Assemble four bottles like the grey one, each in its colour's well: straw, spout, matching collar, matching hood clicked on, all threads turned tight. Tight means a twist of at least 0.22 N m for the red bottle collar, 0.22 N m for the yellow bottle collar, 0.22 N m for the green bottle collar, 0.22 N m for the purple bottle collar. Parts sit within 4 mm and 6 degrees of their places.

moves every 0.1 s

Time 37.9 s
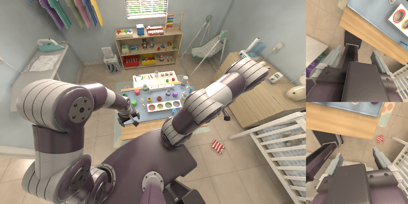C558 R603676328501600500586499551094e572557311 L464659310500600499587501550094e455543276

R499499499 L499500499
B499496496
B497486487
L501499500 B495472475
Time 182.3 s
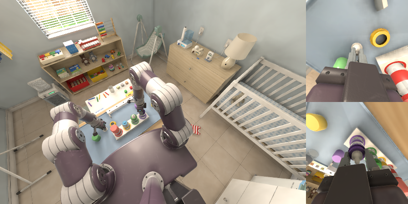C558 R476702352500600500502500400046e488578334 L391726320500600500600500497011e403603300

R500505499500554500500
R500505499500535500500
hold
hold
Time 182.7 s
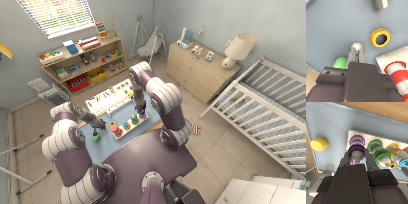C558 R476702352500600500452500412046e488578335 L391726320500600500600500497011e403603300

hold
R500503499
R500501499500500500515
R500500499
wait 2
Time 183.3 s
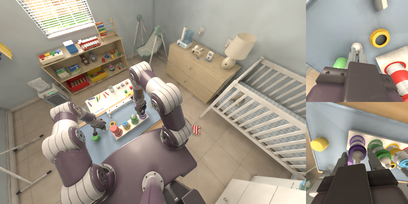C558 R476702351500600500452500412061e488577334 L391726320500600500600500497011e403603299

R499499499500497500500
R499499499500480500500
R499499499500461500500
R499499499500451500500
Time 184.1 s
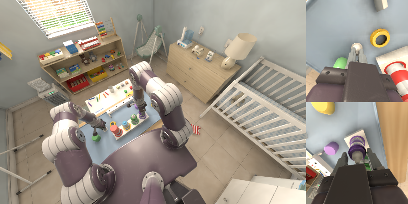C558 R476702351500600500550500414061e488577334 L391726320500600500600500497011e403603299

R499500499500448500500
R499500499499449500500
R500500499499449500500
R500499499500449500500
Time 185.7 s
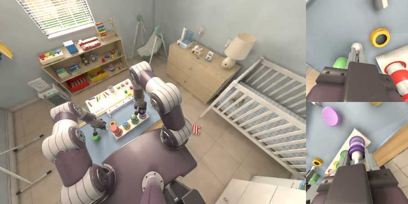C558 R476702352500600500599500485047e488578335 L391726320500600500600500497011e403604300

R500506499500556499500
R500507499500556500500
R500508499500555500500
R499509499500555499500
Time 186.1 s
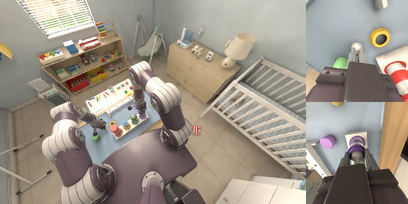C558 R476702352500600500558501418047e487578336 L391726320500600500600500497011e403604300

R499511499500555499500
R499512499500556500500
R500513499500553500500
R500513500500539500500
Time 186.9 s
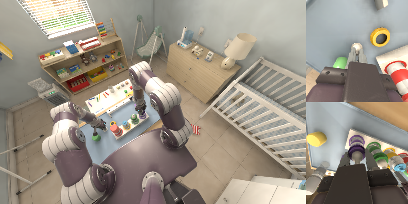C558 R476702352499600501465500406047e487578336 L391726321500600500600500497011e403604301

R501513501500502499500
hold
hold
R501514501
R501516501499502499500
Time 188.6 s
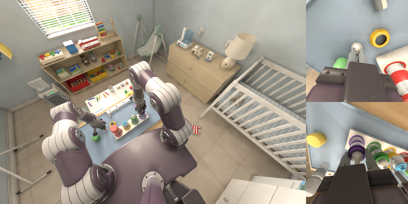C558 R476703351500600499464499407047e487578335 L391726320500600500600500497011e403603299

R499500499500500500514 L499490499
L500477499
L501463500
R500498499 L503453499
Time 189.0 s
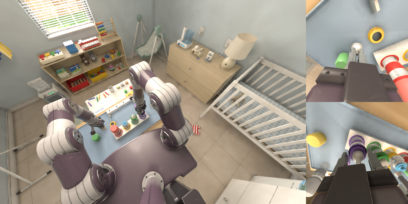C558 R476703351500600499464499407061e487578335 L391717320500600500600500497011e404595298

R499490499501500500500 L506446499
R499480500501498500500 L510445500
R498472502501489500500 L517446500
R497468504501479500511 L524448500
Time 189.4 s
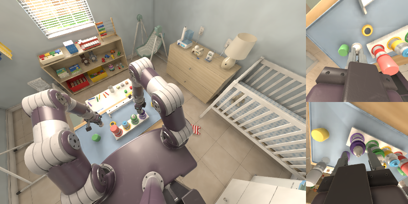C558 R476695352500600500470500405061e489572333 L396695320500600501600500497011e410574294

R493471510500470500500 L533455501
R490477517500464499500 L541462502
R486490524500461499500 L548472503
R485503527500461500500 L553481503
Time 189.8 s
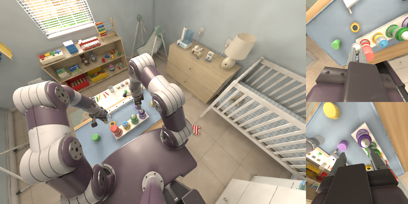C558 R471686360501600500526500403072e490567332 L415677321499600500600501497011e423560290

R485513526500462500500 L557490503
R486518524500462500500 L557497503
R486520523501462500500 L552506502
R487522522501461501500 L545515501
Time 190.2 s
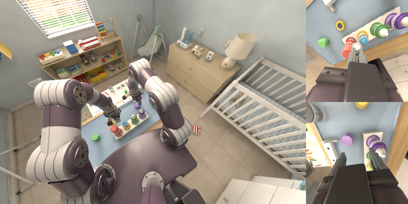C558 R466693370501600500568500427072e486577338 L435677322499600500600501497011e438557291

R488524520500461501500 L530521500
R489526518500462501500 L514522500
R490527515501463500500 L504515499
R492528512501466501500 L501506499
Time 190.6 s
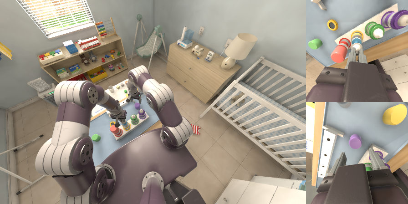C558 R462705378501600500598499481072e484589342 L443685322500600500600500497011e443563295

R496526506501477501500
R498523502501488501500
R499514500
R499505499501499500500
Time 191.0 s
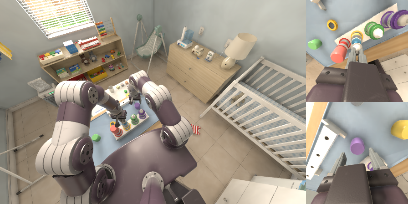C558 R461713380500600501600500497072e483599345 L443685322500600500600500497011e443563295

hold
hold
R500500499
hold
hold
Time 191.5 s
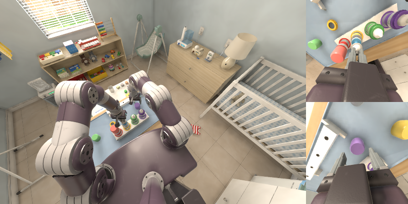C558 R461713380500600501600500497072e483599344 L443685322500600500600500497011e443563295

hold
hold
hold
R500499498 L499499498
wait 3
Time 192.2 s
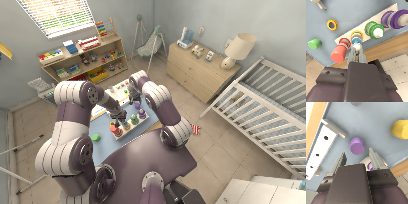C558 R461713379500600501600500497072e483599344 L443685322500600500600500497011e443563295

R500507499 L498507500
R501516500499500500500 L497514501
R501526500 L497517500
R500530500 L498516501
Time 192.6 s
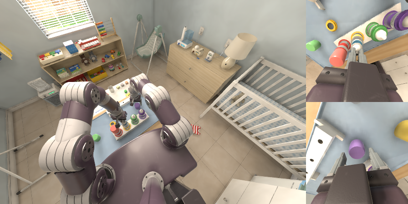C558 R462721379500600500600500497072e483605345 L442690322500600499600500497011e442567298

R500526499 L499514499
R499518500 L499511499
R499509500
hold
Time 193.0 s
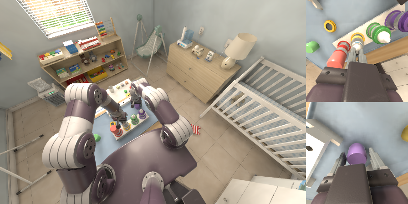C558 R461728380500600500600500497072e483613346 L442694323500600500600500497011e442571300

L500500499
R500499498501500500479
hold
R499499499500500500500
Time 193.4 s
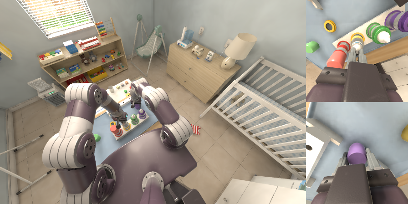C558 R462728379500600501600500497054e483613345 L442694323500600500600500497011e442571300

hold
hold
R500500499
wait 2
R500488499 L499500499501500500515
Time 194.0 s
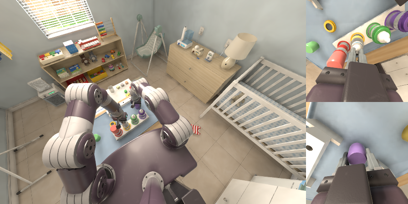C558 R461728380500600501600500497053e483613346 L442694323500600500600500497011e442571300

R500475498
R500461497500498500500
R502452494500495500500 L500498498
R504446490500492499500 L499489499
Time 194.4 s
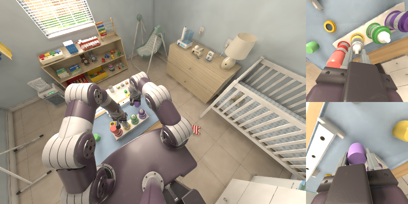C558 R462714378499600501600501501053e484598344 L442694323500600500600500497026e442571300

R507445484500490499500 L496481499500497500500
R510447477499489499500 L488477501500489499500
R514451470499489499500 L478481504500480499531
R517458464499489500500 L465494506500472500500
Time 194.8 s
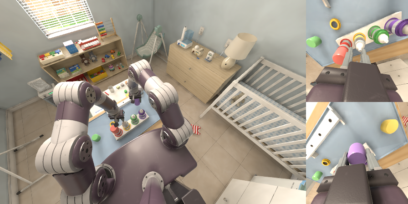C558 R466692370500600501599500515053e487576337 L437686324501600500599499512032e438565296

R520465459499489500500 L456508509500467500500
R520474459499491499500 L454520510500464500500
R519483462499492499500 L455528510500463500500
R513497473499494499500 L459534508500462500500
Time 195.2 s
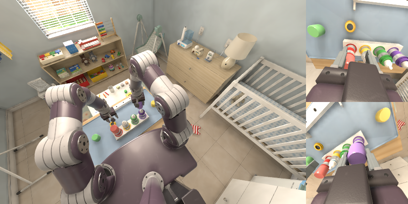C558 R474680354499600501596500529053e493561327 L419693328501600500581499559057e426573300

R507508485 L464539507500463501500
R503508494499499499500 L473544505500466501500
L482545504501470501500
L491537502501481501500
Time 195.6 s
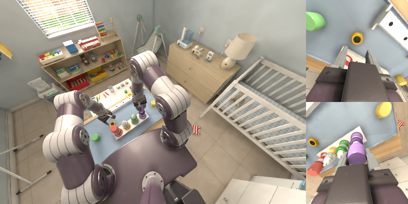C558 R476683351500600501595500531053e493561327 L409708330501600499547500588057e418589304

L496528500
R499500498 L499515499501499500500
hold
hold
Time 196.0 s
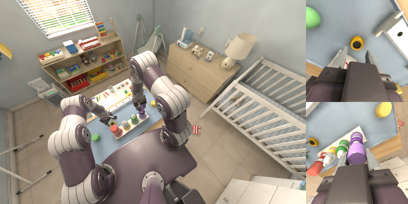C558 R476683350500600500595500531053e493561327 L407718331501600500537500593057e417596305

hold
hold
hold
L499500499
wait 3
R499508499 L499507499
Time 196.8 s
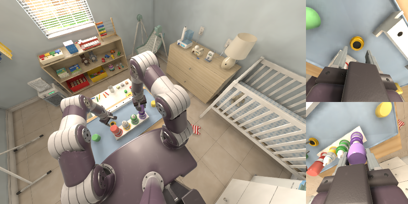C558 R476683350500600500595500531053e493561327 L407718331500600500537500593057e416596305

R498516500 L499515499
R498522500 L499522499
R498522500 L498525500
R499519499 L499522500
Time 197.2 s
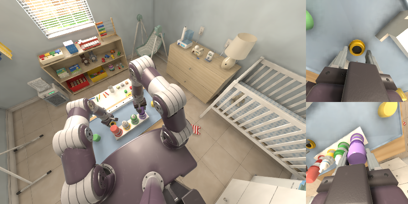C558 R476692351500600500595500531054e490568330 L407727331501600500537500593057e416605306

R499514499 L499516499
R499511499 L500508498
R500511499 L500503498501500500492
R500511499
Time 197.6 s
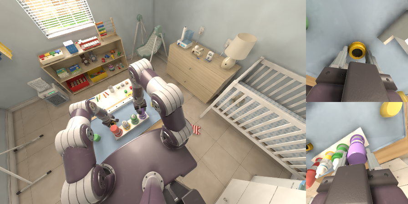C558 R476697351500600500595500531055e488573332 L407731331501600500537499593057e416609306

R500510499
R500510499500500500505
R500510499 L499500501
hold
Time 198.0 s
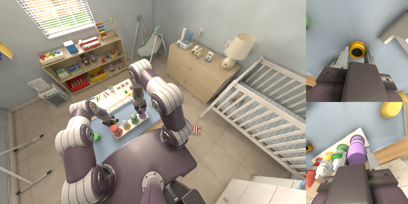C558 R475697352500600501595500531055e488574334 L407731331500600501537499593049e416609307

hold
L499502501
L499504501
L499504501
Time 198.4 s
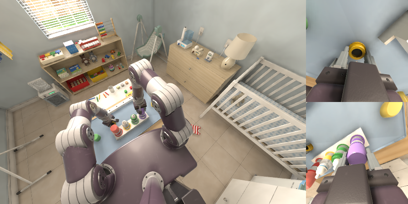C558 R475697352500600501595500531055e488574334 L407731331500600501537499593049e416610307

hold
hold
L499502501500500500500
L499502501500500500460
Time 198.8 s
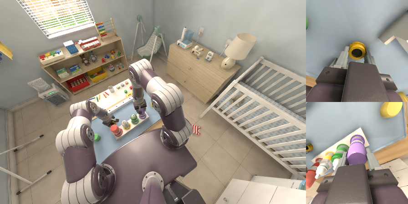C558 R475697352500600501595500531055e488574334 L407731332500600500537500593049e416610307

L499502501500500500460
L499502500500500500460
L499502500500500500490
L499502500500500500490
L499502500500500500490
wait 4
R500512499
R500513499
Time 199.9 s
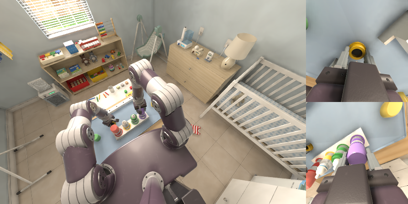C558 R475697352500600501595500531055e488574334 L407731332500600500537500593047e416610307

R500515499
R500515499
R500515499
hold
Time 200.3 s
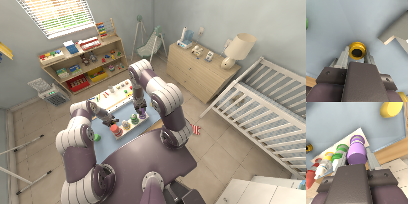C558 R475698352500600501595500531056e488574334 L407731332500600501537500593047e416610307

hold
hold
R500506499 L499491500
R500501498499499499513 L499479500500499500500
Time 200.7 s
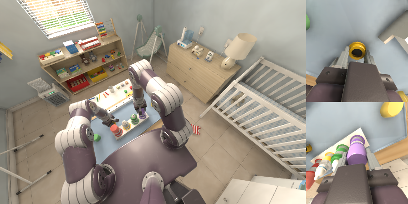C558 R476698351500600501595500531055e488574333 L407729331500600501537500593047e416608307

L500463501500496500500
R499500498500500500500 L502453500500492499500
R499499499 L503449498500480499500
R499497499 L506449497500468499500
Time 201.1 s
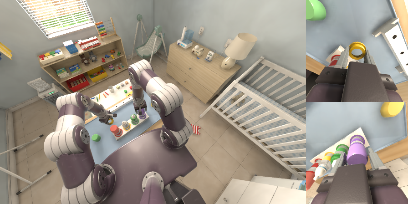C558 R476699351500600501595500531068e488574333 L408709330500600501516499599047e417591304

R500489499 L510450496499462499500
R500478499 L515452496499461499500
R500465500 L523457494499460499500
R501459501500500500504 L530463492500460499500
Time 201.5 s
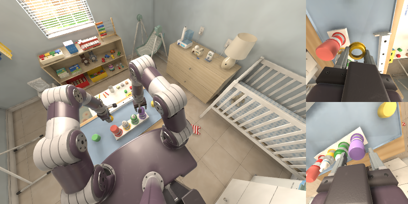C558 R476688351500600501595500532068e490567330 L416690329500600501461499592047e423573299

R507466509500501500500 L538474489500460499500
R515480519499503500500 L545484488500460499500
R523499530499504500500 L547493489500462499500
R528514537500504499500 L545498490499465499500
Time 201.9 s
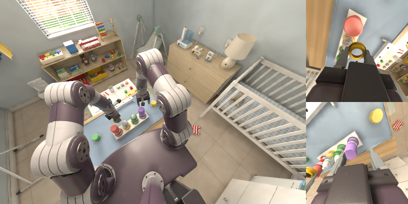C558 R482681359499600500596501528072e497561331 L431684325499600501422499562047e436564296

R529524540500505499500 L535504492499472498500
R528528540501505500500 L522507495500482498500
R528531538501505500500 L510506496500491499500
R527534535501505499500 L503502497
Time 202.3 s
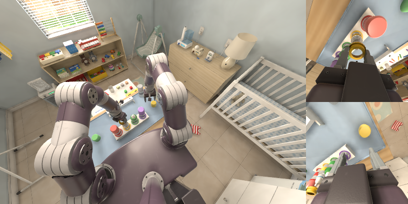C558 R496694376499600499598501521072e504573343 L442686322500600500407500537047e442564295

R523539530501505499500
R518541525501505499500
R511536515
R505528506502502500500
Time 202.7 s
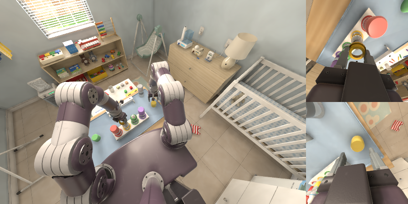C558 R502710385500600499599500515072e509589352 L442686322500600500407500537047e442564295

R501516501
hold
hold
hold
hold
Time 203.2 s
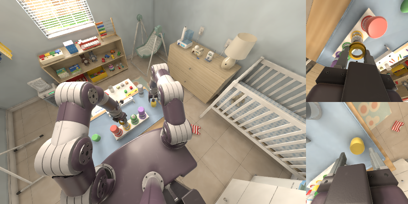C558 R503713386500600501599500515072e509593353 L442686322500600500407500537047e442564295

hold
hold
R499508499 L500509501
R499517500 L500519502
R500526500 L499524502
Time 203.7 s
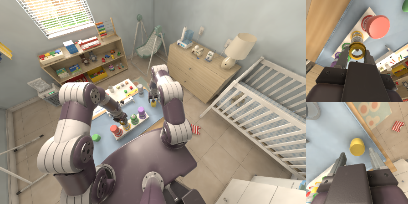C558 R503716386500600500599500515072e509596354 L442690323500600500407500537047e442568298

R500530501 L499522501
R500526499 L499517500
R499518499 L500513498
R499509499 L500511498
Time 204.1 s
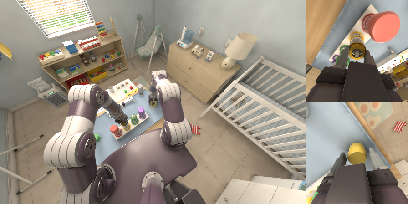C558 R503727386500600500599500515072e509606355 L442698323500600500407500537047e442574301

L499510499
L499506499
hold
hold
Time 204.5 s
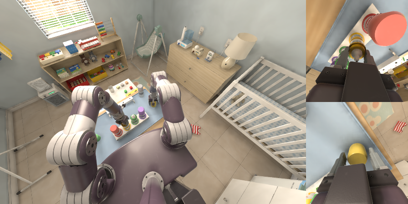C558 R503728386500600501599500515072e509607355 L442701323500600500407500537047e442577302

R500499499500500500478
hold
hold
hold
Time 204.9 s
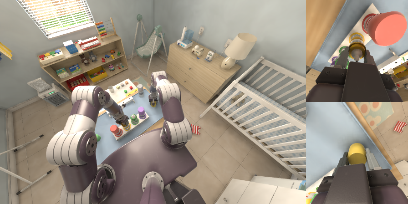C558 R503728386500600500599500515052e509607355 L442701323500600500407500537047e442577302

hold
hold
L500502499501521500500
L500505499501543501500
L500505499501552501500
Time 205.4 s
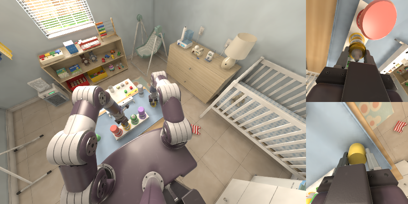C558 R503728386500600501599500515052e509607355 L442701323500600500428500569047e442577303

L499505499500553500500
L499505499500554500500
L499505499501554501500
L498505499501554501500
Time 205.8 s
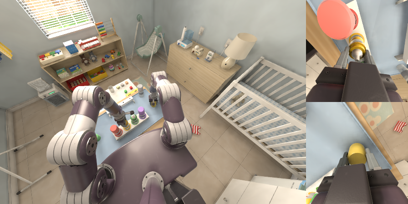C558 R503728386500600501599500515052e509607355 L442701323500600500487500599047e442577303

L498505500501554501500
L498505500501554501500
L498505500501554501500
L498505500501554501500
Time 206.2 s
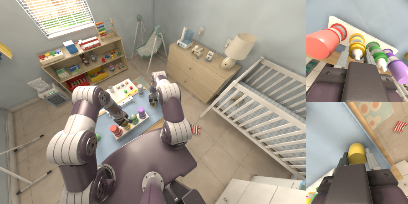C558 R503728386500600501599500515052e509607355 L442701323500600500568500574047e442577303

L498505500501554501500
L498505501501554501500
L498505501501554501500
L498505501501555501500
